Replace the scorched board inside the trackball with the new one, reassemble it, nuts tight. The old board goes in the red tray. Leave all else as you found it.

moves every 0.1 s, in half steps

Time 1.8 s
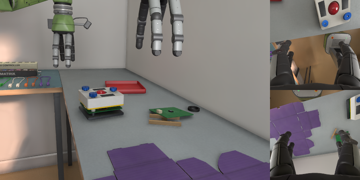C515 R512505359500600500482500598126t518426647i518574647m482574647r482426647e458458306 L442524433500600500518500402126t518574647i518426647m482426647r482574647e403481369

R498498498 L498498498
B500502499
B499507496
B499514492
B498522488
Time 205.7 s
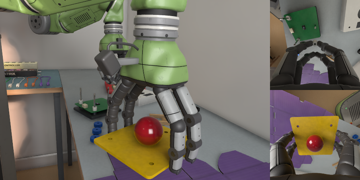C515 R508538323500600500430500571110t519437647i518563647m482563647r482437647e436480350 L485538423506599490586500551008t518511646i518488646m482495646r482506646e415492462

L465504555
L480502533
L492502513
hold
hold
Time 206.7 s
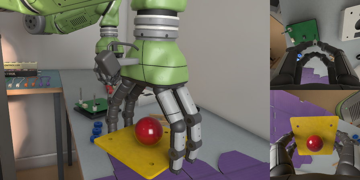C515 R508538323500600500430500571110t519437647i518563647m482563647r482437647e436480350 L482541429505599491586500551008t518511646i518488646m482495646r482506646e409493465

L498514502
L498512500
L498510500
Rt500516502m500471502r500531502
hold
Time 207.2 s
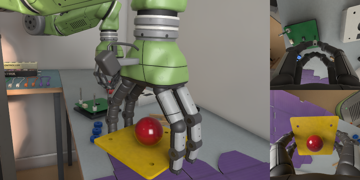C515 R508538323500600500430500571110t519437647i518563647m482563647r482437647e436480350 L482544429505599491586500551008t518511646i518488646m482495646r482506646e408493465

hold
L498500500
L498504500
L500506502
L500506502
L498506500
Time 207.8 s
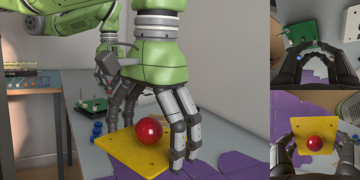C515 R508538323500600500430500571110t519437647i518563647m482563647r482437647e436480350 L482545429505599491586500551008t518511646i518488646m482495646r482506646e408494465

L498506500
hold
hold
hold
L498514502
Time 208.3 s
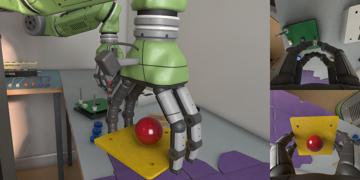C515 R508538323500600500430500571110t519437647i518563647m482563647r482437647e436480350 L482546429505599491586500551008t518511646i518488646m482495646r482506646e408494465

L498530502
L498538502
L498538500
L498530500
L498520500t500492497i500512495m500512494r500488494
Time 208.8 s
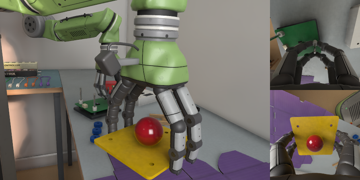C515 R508538323500600500430500571110t519437647i518563647m482563647r482437647e436480350 L482555429505599491586500551008t518511646i518488646m482495646r482506646e408496465

L498510502t500497499i500504498m500504498r500496498
L498504500t500501500i500499500m500499500r500501500
Lt500501500i500499500m500499500r500501500
Lt500502500i500499500m500498500r500502500
Lt500502500i500498500m500498500r500502500
Lt500505500i500495500m500493500r500507500
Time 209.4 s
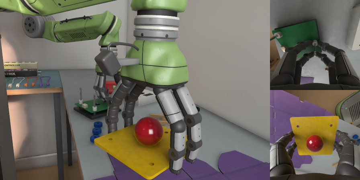C515 R508538323500600500430500571110t519437647i518563647m482563647r482437647e436480350 L482556429505599491586500551013t518514646i518485646m482493647r482509646e407496465

Lm500490500r500508500
Lt500502500i500498500r500507500
R497498504 L498496502
R493498521 L498480502
R486498544 L498460502m500499500
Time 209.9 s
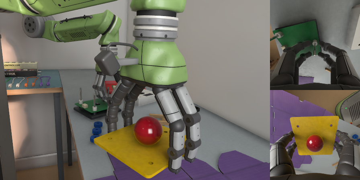C515 R508538325500600500430500571110t519437647i518563647m482563647r482437647e435481351 L482555429505599491586500551021t518518646i518482646m482483647r482517646e407496465

R477498572 L498440500m500499500r500501500
R472498592 L501428504500502500500t500503500i500497500m500496500r500504500
R469498605 L511432521502518502500t500509500i500492500m500491500r500509500
R467498607 L524446541504538501500t500514500i500487500m500486500r500514500
R467500607 L540468563504558501500t500516500i500484500m500483500r500517500
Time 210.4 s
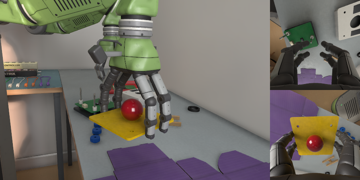C515 R501538348500600499430501571110t519437647i518563647m482563647r482437647e425487361 L484538433504600491592500539036t518527647i518475646m482474647r482526646e410492464

R469500607 L550488578506572501500t500517500i500482500m500482500r500518500
R469500607500502500500 L553498586508580501500t500517500i500481500m500482500r500518500
R467500607 L554500588508582499500t500517500i500481500m500482500r500518500
R467500607 L554500588508580499500t500517500i500482500m500482500r500518500
R467500607 L553500586508580497500t500517500i500482500m500482500r500518500
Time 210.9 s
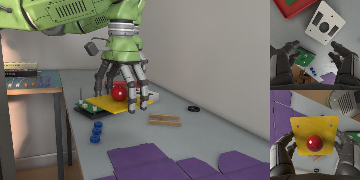C515 R493538377500600499431501572110t519437647i518563647m482563647r482437647e417490370 L498537455498600496595500469092t518554647i518446647m482447647r482553647e425493463

R467500605 L549512580507576495500t500517500i500482500m500482500r500518500
R469500601 L543524569505566495500t500514500i500486500m500486500r500514500
R472500582 L526526543504540498500m500493499
R480498561 L510522517504516498500t500502500i500498500
R484498548 L500522502504506498500
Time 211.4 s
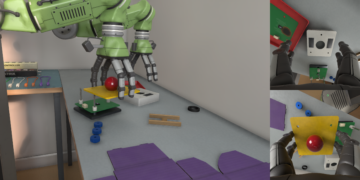C515 R486539401500600499431501572110t519437647i518563647m482563647r482437647e414491376 L508543471499600499571500429126t518574647i518427647m482428647r482573647e433496465

R484498548 L500516498m500499500
R480498563 L498508498
R475500584 L498502498500500500500
R472500582
R478498565
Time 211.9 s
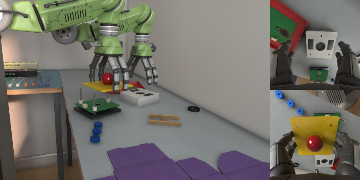C515 R480539419500600499431501572110t519437647i518563647m482563647r482437647e414491382 L508545470500600500570500428126t518573647i518427647m482427647r482573647e433500465

R487498536
hold
R498498498 L498498498
hold
hold
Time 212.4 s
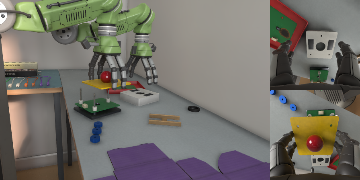C515 R479539424500600499431500572110t519437647i518563647m482563647r482437647e415491384 L508545470500600500570500428126t518573647i518427647m482427647r482573647e433500465

hold
hold
R496498497
hold
R498498496500502500500
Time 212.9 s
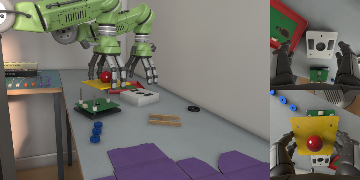C515 R479539424500600499431500572110t519437647i518563647m482563647r482437647e414491384 L508545471500600500570500428126t518573647i518427647m482427647r482573647e433500465

hold
hold
R482500502
R464502505500498500500
R460504503
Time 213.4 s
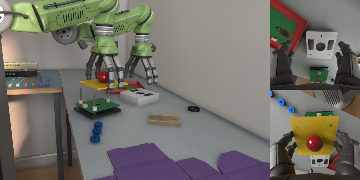C515 R476540424500600499431500572110t519437647i518563647m482563647r482437647e412492383 L508545471500600500570500428126t518573647i518427647m482427647r482573647e433500465

R466508502
R480516501500500502500
R492520501
R498512500
hold
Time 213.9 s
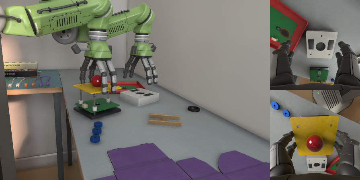C515 R471544425499600499431500572110t519437647i518563647m482563647r482437647e409493382 L508545471500600500570500428126t518573647i518427647m482427647r482573647e433500465

R498498498
hold
hold
R498502498
R498508498
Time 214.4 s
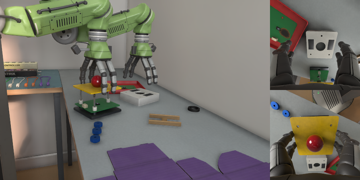C515 R471544424499600499431500572110t519437647i518563647m482563647r482437647e409494382 L508545471500600500570500428126t518573647i518427647m482427647r482573647e433500465

R498510498
R498510498
hold
hold
hold
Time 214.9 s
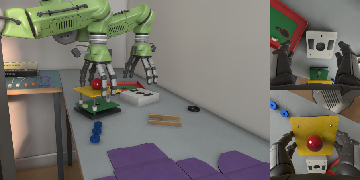C515 R471546424499600499431500572110t519437647i518563647m482563647r482437647e409494382 L508545471500600500570500428126t518573647i518427647m482427647r482573647e433500465

R498500498
R498502500500500498500
R498504500
R498506498
R498506498
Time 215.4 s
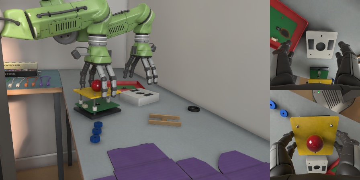C515 R471547424500600499431500572110t519437647i518563647m482563647r482437647e408495381 L508545471500600500570500428126t518573647i518427647m482427647r482573647e433500465

R498506498r500530502
hold
hold
hold
R498510498
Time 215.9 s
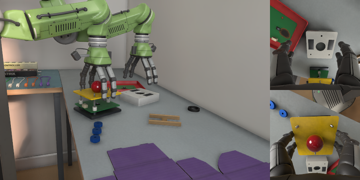C515 R471548424500600499431500572110t519437647i518563647m482563647r482437647e408495381 L508545471500600500570500428126t518573647i518427647m482427647r482573647e433500465

R498522500
R498526500
R498526500
R498520498500500500500
R498512498
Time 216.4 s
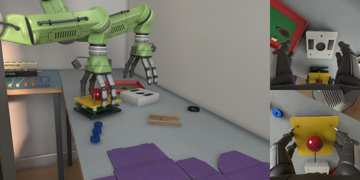C515 R471555425499600499431500572110t519437647i518563647m482563647r482437647e408496381 L508545471500600500570500428126t518573647i518427647m482427647r482573647e433500465

R498504498
hold
hold
R498500498t500512502i500479502m500478502r500522502
Rt500504501i500493501m500493501r500507501
Rt500499500i500501500m500501500r500499500
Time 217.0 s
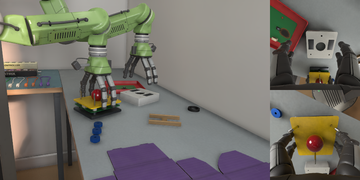C515 R471556425499600499431500572111t519436647i518563647m482563647r482436647e408496381 L508545471500600500570500428126t518573647i518427647m482427647r482573647e433500465

Rt500499500i500501500m500501500
Rt500499500i500502500m500502500r500499500
R498494498t500498500i500502500m500502500r500498500
R498478498t500494500i500505501m500505501r500494501
R498458500t500493500i500506500m500506500r500493500
R498436500r500496500
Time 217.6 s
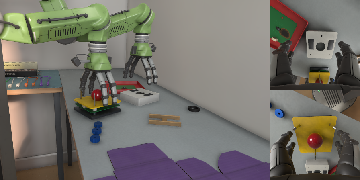C515 R471551425500600499431500572126t519429647i518571647m482571647r482428647e408495381 L508545471500600500570500428126t518573647i518427647m482427647r482573647e433500465

R499424494500498500500t500504500i500498500m500497500r500502500
R506432469500488500500t500513500i500491500m500491500r500509500
R514452440498478500500t500512500i500489500m500489500r500511500
R521474413498470502500t500509499i500490499m500489499r500510499
R525488398500464502500t500505499i500490499m500489499r500510499
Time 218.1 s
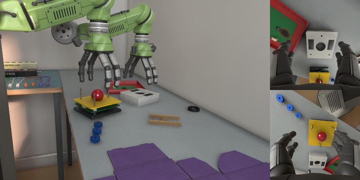C515 R474537414500600499421500561103t519441647i518560647m482559647r482439647e408492378 L508545471500600500570500428126t518573647i518427647m482427647r482573647e433500465

R527496394500462500500t500504500i500489500m500489500r500510500
R527498394500462498500t500505500i500488500m500487500r500511500
R525498396498460498500t500507500i500488500m500487500r500512500
R525496396498460500500t500508500i500488500m500488500r500511500
R527496394498462500500t500508500i500488500m500488500r500512500
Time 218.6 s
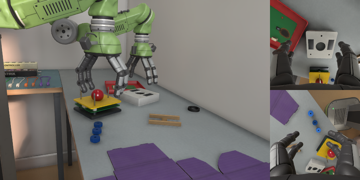C515 R481536386499600500405499530076t519450647i518542647m482541646r482456647e408490371 L508545471500600500570500428126t518573647i518427647m482427647r482573647e433500465

R527496394500462498500t500508500i500488500m500488500r500512500
R527496398500462498500t500509500i500488500m500488500r500512500
R524498402498464500500t500509500i500489500m500494500r500512500
R518496421498472500500t500512500i500495500m500495500r500505500
R513496444500480498500t500512500i500496500m500496500r500506500
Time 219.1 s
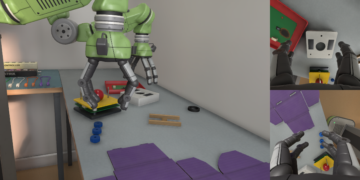C515 R488536360499600500400499498045t519465647i518526647m482527646r482473647e413487366 L508545470500600500570500428126t518573647i518427647m482427647r482573647e433500465

R507498473500488498500i500499500m500499500r500501500
R501498492t500503499i500491498m500492498r500510498
Rt500502500i500499500m500499500r500502500
Rt500504499i500496499m500497499r500504499
Rt500510498i500489497m500489497r500511497
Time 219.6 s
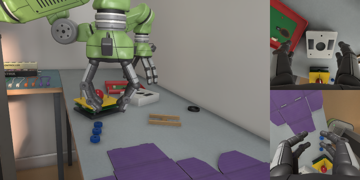C515 R489535356500600500400500493031t519474646i518522646m482522646r482478646e414486365 L508545471500600500570500428126t518573647i518427647m482427647r482573647e433500465

Rt500500501i500501500m500501500r500499500
Rt500498501i500505501m500505501r500495501 L498500498500486500500
Rt500497501i500508502m500507502 L499500496500464500500
L499502494500436500500
L499502492500414500500
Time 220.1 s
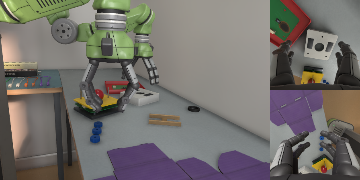C515 R489535356500600500400500493031t519476647i518523646m482523646r482477646e414486365 L508545470499600500586501448126t518573647i518427647m482427647r482573647e433500465

L499504492500400500500
L497506492500396500500
L497506492500396500500
L499504490500396500500
L499504490500396500500
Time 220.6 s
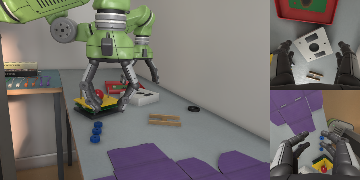C515 R489535356500600500400500493032t519476647i518524646m482523646r482477646e414486365 L508547468499600500592501539126t518573647i518427647m482427647r482573647e433499464

L499504492500394500500
L499504492500394500500
L499506490500396500500
L501506490500396498500
L499504492500396500500e500502498
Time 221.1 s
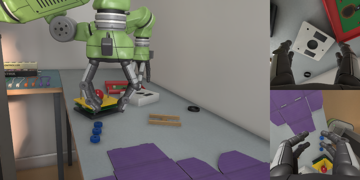C515 R489535356500600500400500493032t519476647i518524646m482523646r482477646e414486365 L508549465500600500520500598126t518573647i518427647m482427647r482573647e432498464

L499504492500396500500e502502498
L499504492500396500500e502500498
L499504492500406500500
L499504494500422500500
L499502496500448498500
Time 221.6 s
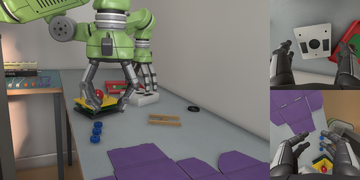C515 R489535356500600500400500493032t519476647i518524646m482523646r482477646e414486365 L509550463500600500438500579126t518573647i518427647m482427647r482573647e432498463

L498500498500476498500
L498498500
hold
hold
L498516500
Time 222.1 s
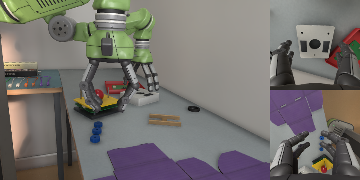C515 R489535356500600500400500493032t519476647i518524646m482523646r482477646e414486365 L509551463501600500430501571126t518573647i518427647m482427647r482573647e432498463

L500534498
L500538498
L500532500t500497500i500502500m500503500r500498500
L498524500t500495500i500504500m500505500r500496500
L496518501
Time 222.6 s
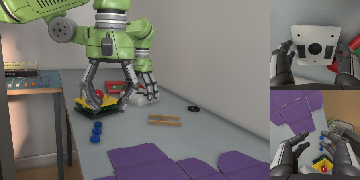C515 R489535356500600500400500493032t519476647i518524646m482523646r482477646e414486365 L509559463500600500430500572123t518569647i518430647m482431647r482570647e432499463

L498510500t500497500i500503500m500504500r500496500
Lt500497500i500503500m500504500r500496500
Li500503500m500504500
L498498498t500497499i500503499m500504499r500497499
Lt500497500i500503500m500499500r500497500
Lt500502500i500504500m500499500r500501500
Lt500497501i500506501m500509502r500494501
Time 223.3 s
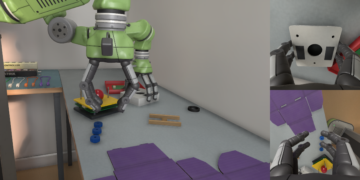C515 R489535356500600500400500493032t519476647i518524646m482523646r482477646e414486365 L509560463501600500430501572114t518565647i518435647m482434646r482565647e431499463

Lt500489503i500516503m500520503r500483503
Lt500480503i500526503m500529502r500471503
Lt500480502i500528502m500530501r500469502
Lm500530501
L498498498i500528502
hold
Lm500531501
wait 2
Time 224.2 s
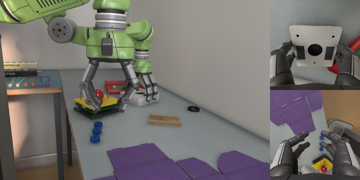C515 R489535356500600500400500493032t519476647i518524646m482523646r482477646e414486365 L509560463501600500430501572110t518563647i518437647m482437647r482563647e431499463

L498476500
L498454500
L498432498
L493418495
L484410486
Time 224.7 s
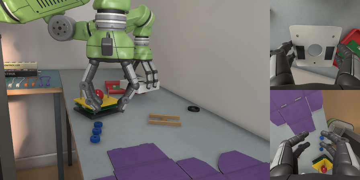C515 R489535356500600500400500493032t519476647i518524646m482523646r482477646e414486365 L508545462501600500430501572110t518563647i518437647m482437647r482563647e431497463

L475414475
L454440454
L435468434e455496492
L423488423e447504495
L423498421
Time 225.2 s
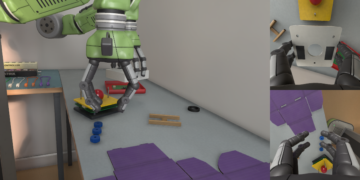C515 R489535356500600500400500493032t519476647i518524646m482523646r482477646e414486365 L494534447502600500430501572110t518563647i518437647m482437647r482563647e422495462

L423504421498498502500
L426504427
L440502441
L456502457
L475502477
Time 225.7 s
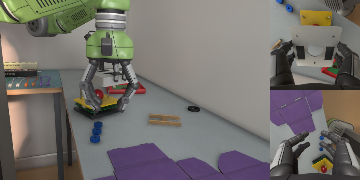C515 R489535356500600500400500493032t519476647i518524646m482523646r482477646e414486365 L479535432501600500430501571110t518563647i518437647m482437647r482563647e412494463

hold
hold
hold
hold
L486500488
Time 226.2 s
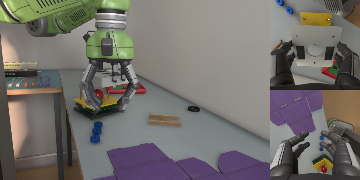C515 R489535356500600500400500493032t519476647i518524646m482523646r482477646e414486365 L478535431501600500429501571110t518563647i518437647m482437647r482563647e411494464

L475500477
L468502472
L468504472498502500500
L477510479
L488516487
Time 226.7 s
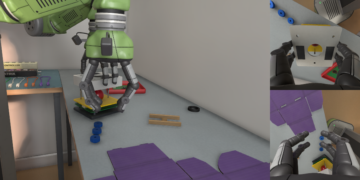C515 R489535356500600500400500493032t519476647i518524646m482523646r482477646e414486365 L471537425501600499430501572110t518563647i518437647m482437647r482563647e409494465

R498500500 L496520497
L498522500
L498522500
L496522501
R498498500 L498520500500500500500
